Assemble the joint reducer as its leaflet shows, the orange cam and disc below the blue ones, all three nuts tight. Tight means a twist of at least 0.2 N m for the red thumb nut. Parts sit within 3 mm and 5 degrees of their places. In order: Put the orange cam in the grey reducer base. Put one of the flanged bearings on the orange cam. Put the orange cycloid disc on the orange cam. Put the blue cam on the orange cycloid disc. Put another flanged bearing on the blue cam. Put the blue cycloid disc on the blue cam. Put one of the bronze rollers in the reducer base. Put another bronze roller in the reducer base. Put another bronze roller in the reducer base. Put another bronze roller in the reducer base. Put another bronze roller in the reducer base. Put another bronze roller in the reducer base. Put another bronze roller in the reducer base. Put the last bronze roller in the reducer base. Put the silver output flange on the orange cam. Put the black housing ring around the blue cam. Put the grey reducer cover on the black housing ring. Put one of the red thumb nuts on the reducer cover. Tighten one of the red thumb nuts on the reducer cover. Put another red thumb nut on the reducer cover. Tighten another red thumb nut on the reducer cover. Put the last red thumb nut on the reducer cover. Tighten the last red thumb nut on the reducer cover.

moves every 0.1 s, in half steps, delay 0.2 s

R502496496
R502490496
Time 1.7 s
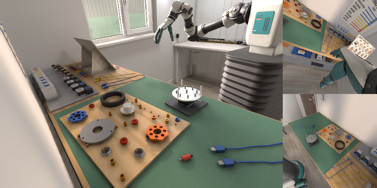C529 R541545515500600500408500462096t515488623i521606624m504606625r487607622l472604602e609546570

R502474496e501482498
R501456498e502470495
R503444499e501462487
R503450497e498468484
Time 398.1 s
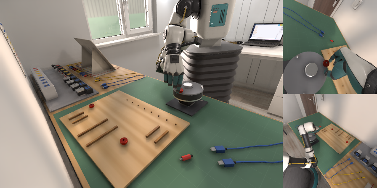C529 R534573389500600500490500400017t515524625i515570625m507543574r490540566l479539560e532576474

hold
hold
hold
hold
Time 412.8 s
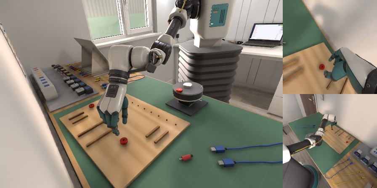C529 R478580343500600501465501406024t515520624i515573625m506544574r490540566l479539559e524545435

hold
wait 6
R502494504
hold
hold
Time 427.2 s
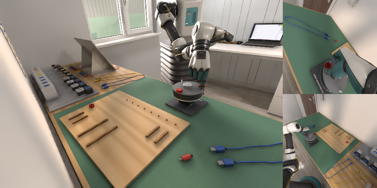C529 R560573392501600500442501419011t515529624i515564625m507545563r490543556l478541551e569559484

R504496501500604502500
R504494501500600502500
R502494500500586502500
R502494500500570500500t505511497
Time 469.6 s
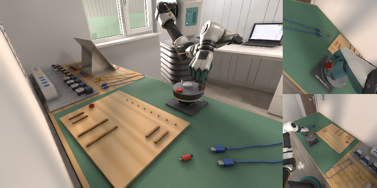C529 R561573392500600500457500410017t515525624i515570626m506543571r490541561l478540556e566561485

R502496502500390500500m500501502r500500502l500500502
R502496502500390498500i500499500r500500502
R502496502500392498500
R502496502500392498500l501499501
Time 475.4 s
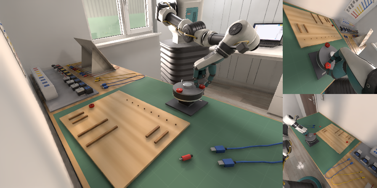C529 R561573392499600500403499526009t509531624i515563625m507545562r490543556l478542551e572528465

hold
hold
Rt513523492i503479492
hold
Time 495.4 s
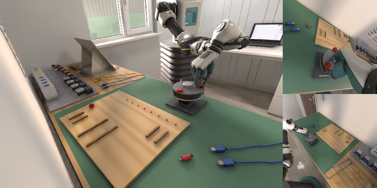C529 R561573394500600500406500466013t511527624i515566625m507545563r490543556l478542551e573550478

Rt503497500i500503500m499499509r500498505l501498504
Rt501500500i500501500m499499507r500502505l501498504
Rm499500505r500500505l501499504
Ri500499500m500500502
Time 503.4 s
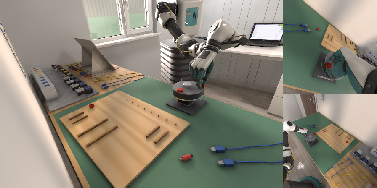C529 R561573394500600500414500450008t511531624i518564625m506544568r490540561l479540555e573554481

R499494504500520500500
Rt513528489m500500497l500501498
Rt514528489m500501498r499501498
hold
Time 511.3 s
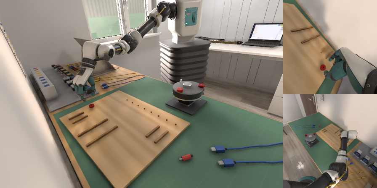C529 R433585404500600500450500413023t515521624i515573625m506543574r490540566l479539559e481542497

R503526505
R504520503
R504514503
R502506502
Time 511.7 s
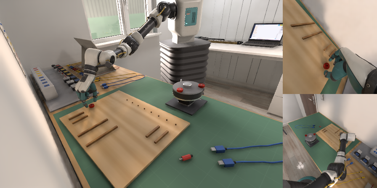C529 R433592404500600500450500413023t515521624i515573625m506543574r490540566l479539559e483545497

hold
hold
Rt500504500i500495500
hold
Rt500504500
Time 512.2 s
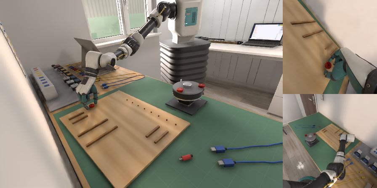C529 R433594404500600500450500413022t515521624i515573625m506543574r490540566l479539559e483545497

Rt500503500i500495500
Rt500503500i500495500
Rt500503500i500495500
Rt500503501i500494500
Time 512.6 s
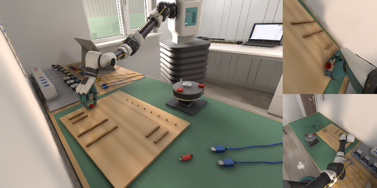C529 R433594404500600500450500413015t515526624i515568626m507543574r490540566l479539559e483545497

Rt500503501i501494500
Rt500501500i500498499
Rt500504498i501494498m500500499
Rt500509497i501490497m500500497r500500497l500500498
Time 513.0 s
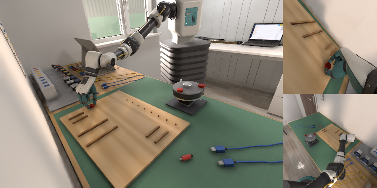C529 R433593404500600500450500413012t515528625i515565626m507543574r490540566l479539559e483545497

Rl501500497
Rm500500497r500500497
Rt501508498m500500497r500500497l501501497
R504494503m500500497r500500497
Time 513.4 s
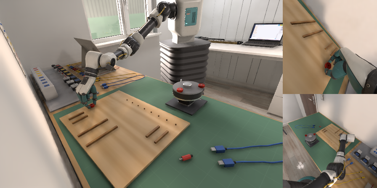C529 R433594404500600500450500413010t515528624i515564625m507543572r490540563l479539557e483545497

R504478503m500500497l500500498
R504458503500498500500m500500497r500500497l500500498
R508438502500488500500
R518432502500476500500i501492498m500500497r500501497l500501498
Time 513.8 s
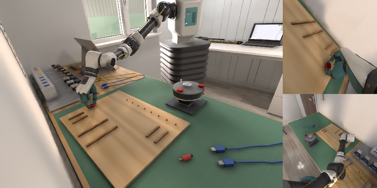C529 R433591404500600500450500413011t515528624i515563625m507544568r490540560l479539554e482544497

R535436497500466500500
R552446495500462500500m500500497l500501499
R563458493500460500500
R569466492498460500500m500501498r499501499l500501499
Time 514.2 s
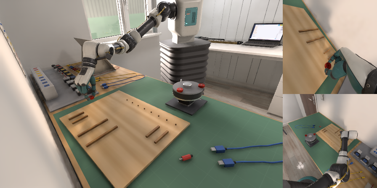C529 R438580403500600500467500406011t515528624i515564626m507544565r490541557l479540552e477539500

R571474492500460498500
R573474491500460498500
R573478491500460498500r500502499
R573480491500460500500
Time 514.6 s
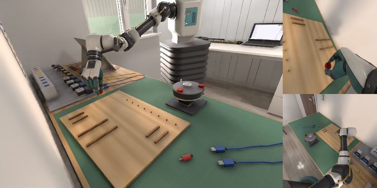C529 R451574401500600500494500400011t515528624i515564626m507545563r490542556l478541551e476538501

R573482491500460500500
R576480489498460498500
R575480491500460498500
R575482491500458500500
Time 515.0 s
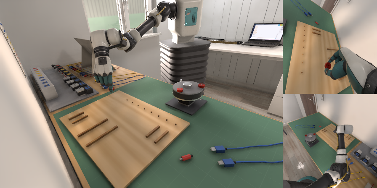C529 R466570399499600500523500403011t515528624i515564626m507545563r490543556l478541551e480540497

R573484491500458500500
R573486491500460498500
R575486491500460498500
R575486491500460500500
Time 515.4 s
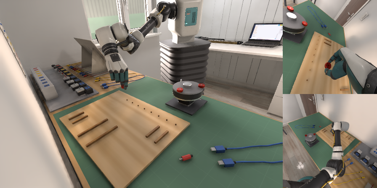C529 R483567396500600500553500415011t515528624i515564626m507545563r490543556l478541551e486542490

R575488491500460500500
R573490491500460500500
R573492491500460500500
R575494491500460500500
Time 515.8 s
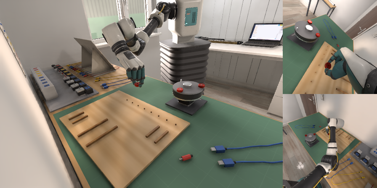C529 R496566394500600500573500431011t515528624i515564626m507545563r490543556l478541551e496543481

R577494492500460500500
R573494491500462500500
R567494492500466500500
R556496495500470500500
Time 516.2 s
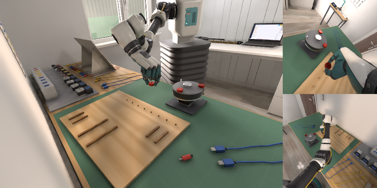C529 R511565392500600500589500455011t515528624i515564626m507545563r490543556l478541551e508541472

R535496499500482500500
hold
hold
hold
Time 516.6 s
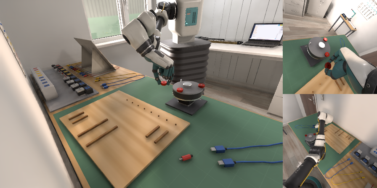C529 R521565390500600500596500471011t515528624i515564626m507545563r490543556l478541551e514539468

hold
hold
R502498500
hold
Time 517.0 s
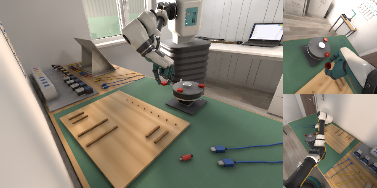C529 R521565391500600500596500470011t515528624i515564626m507545563r490543556l478541551e514539468

R502496502
hold
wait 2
B498503500
B493511500
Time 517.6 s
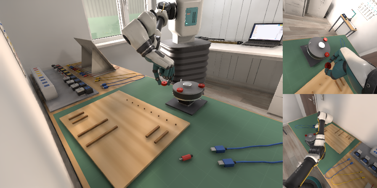C529 R521566390500600500596500470011t515528624i515564626m507545563r490543556l478541551e514539468

B485523499
B479533499
B475539499
B474541499
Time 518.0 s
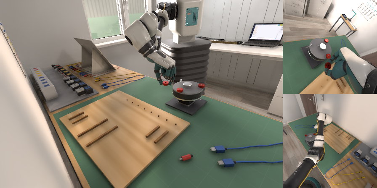C529 R528566397500600500595500470011t515528624i515564626m507545563r490543556l478541551e522540476

B476538499
B481530500
B486521500
B494509500
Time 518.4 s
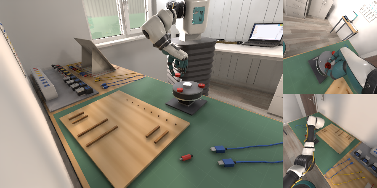C529 R542565411500600500595500470011t515528624i515564626m507545563r490543556l478541551e536539489

hold
hold
hold
hold
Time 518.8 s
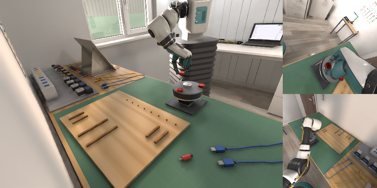C529 R544566413500600500595500470011t515528624i515564626m507545563r490543556l478541551e538539491

hold
hold
hold
hold
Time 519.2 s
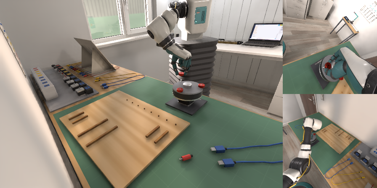C529 R544565413500600500595500470011t515528624i515564626m507545563r490543556l478541551e538539491

hold
hold
R504504503
R505510503
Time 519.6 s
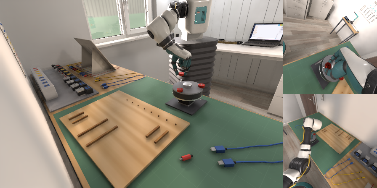C529 R544566413500600500595500470011t515528624i515564626m507545563r490543556l478541551e538539491

R506508501
hold
R502498502
hold
